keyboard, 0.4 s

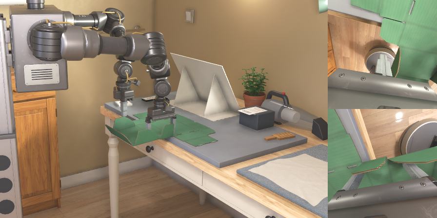R -5 693 1896, -1 100 -1, -84 -1 -54, 109. L -175 656 2056, 1 100 0, 55 -1 -83, 0. Base. Camera 733, 0 29 96, 100 -1 0

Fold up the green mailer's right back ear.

L> d26 f19 w48
